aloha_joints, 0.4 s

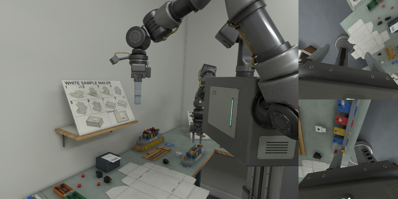R joints 39 123 -120 132 -13 -16 -1, 8 -553 156, 0 0 -100, -98 20 0, 39. L joints 155 -6 -135 96 -27 59 -160, 457 9 531, 0 0 -100, 0 -100 0, 110. Torso joints 848. Camera 467 640 605, -8 -99 -12, -100 8 3
[2.697, -0.108, -2.354, 1.677, -0.470, 1.022, -2.786, 1.00, 0.682, 2.141, -2.089, 2.299, -0.235, -0.277, -0.015, 0.35, 0.848]

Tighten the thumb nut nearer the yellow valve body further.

[2.696, -0.109, -2.355, 1.674, -0.470, 1.024, -2.787, 1.00, 0.707, 2.039, -2.052, 2.336, -0.289, -0.387, -0.659, 0.35, 0.848]
